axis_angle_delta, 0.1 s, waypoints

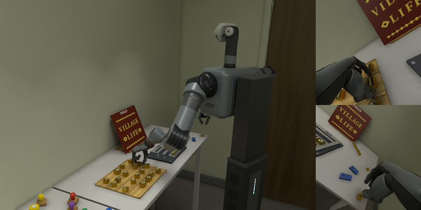R 458 -313 926, 2 0 -100, 92 40 2, 16, tips 17 31 124, 25 63 125, 6 63 125, -13 41 67. L 387 339 835, 3 2 -100, -81 -59 -4, 21, tips 17 -21 123, 26 -72 125, 6 -44 74, -13 -40 67. Base. Camera -854 1256 1613, 73 -62 -27, -64 -77 2

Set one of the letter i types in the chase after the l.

right position: 0.0 0.0 0.0; gripper: 1.5; thumb: 0.0 0.0 0.0; index: 0.0 0.0 0.0; middle: 0.0 -0.1 0.0; ring: 0.0 0.0 -0.2
left position: 0.0 0.0 0.1; rotation: 0.04 0.04 1.00 0.5; gripper: 1.4; thumb: 0.0 -0.5 0.0; index: 0.0 0.4 0.0; middle: 0.0 0.0 0.0; ring: 0.0 0.0 -0.1
base: 0.0 0.0 0.0
